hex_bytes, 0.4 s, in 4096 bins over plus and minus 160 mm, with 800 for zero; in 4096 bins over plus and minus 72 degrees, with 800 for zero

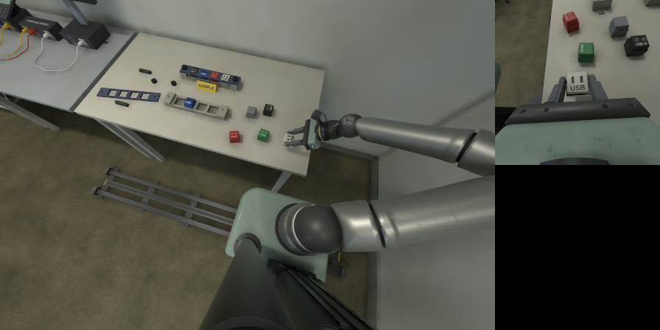R 176 605 354, -72 67 18, 25 0 97, 44. Base. Camera 688, 0 93 36, 100 0 0

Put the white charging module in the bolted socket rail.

83C80C7F27FB801805B11800800800
